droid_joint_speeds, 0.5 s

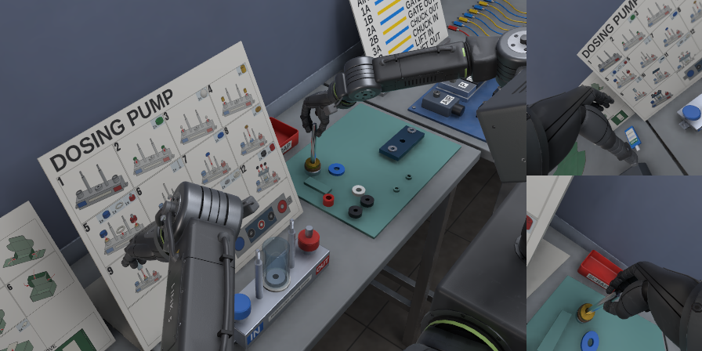R joints 113 55 -122 97 69 -50 62, 609 -291 131, 4 5 -100, 99 -15 4, 12, tips 12 27 105, 20 50 104, 5 53 106, -8 36 47, -18 35 43. L joints 161 69 -133 124 94 -74 51, 438 278 302, 0 0 -100, -100 0 0, 81, tips 13 10 103, 18 -89 104, 3 -90 105, -11 -90 102, -24 -88 86. Torso joints 692. Base. Camera -7 587 934, 50 -56 -66, -76 -65 -2

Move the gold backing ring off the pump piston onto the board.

[-0.25, 0.22, 0.13, -0.14, 0.52, 0.47, -0.35, 0.34, 0.001, -0.032, 0.000, 0.000, 0.034, 0.002, 0.000, 0.031, 0.000, 0.000, -0.002, 0.011, 0.000, -0.004, 0.006, 0.00, 0.00, 0.00, 0.00, 0.00, 0.00, 0.00, 0.00, 0.000, 0.000, 0.000, 0.000, 0.000, 0.000, 0.000, 0.000, 0.000, 0.000, 0.000, 0.000, 0.000, 0.000, 0.000, 0.000, 0.000, 0.000, 0.000]
